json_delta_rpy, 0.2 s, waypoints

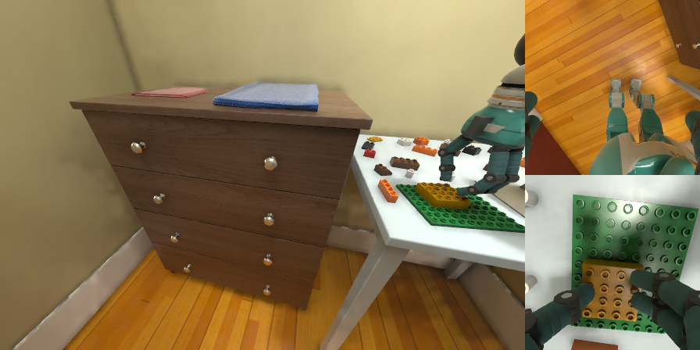R 88 -564 54, 0 0 -100, -73 69 0, 31, tips 0 -25 145, 12 24 146, -12 24 147. L 348 132 390, 0 0 -100, 0 -100 0, 126, tips 0 75 145, 12 -74 147, -12 -74 147. Base. Head -46 32. Camera 170 -64 258, 59 -61 -53, -72 -70 0

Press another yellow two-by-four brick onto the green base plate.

{"right": {"position": {"x": 0.0, "y": 0.0, "z": -6.5}, "thumb": {"thumb_x": 0.0, "thumb_y": -0.3, "thumb_z": 0.1}, "index": {"index_x": 0.0, "index_y": -0.4, "index_z": 0.0}, "middle": {"middle_x": 0.0, "middle_y": -0.3, "middle_z": 0.1}}, "left": {"position": {"x": 0.0, "y": 0.0, "z": -0.1}}, "base": {"forward": -0.1, "left": -0.1, "turn_left": 0.0}, "head": {"pan": 0.1, "tilt": 0.0}}
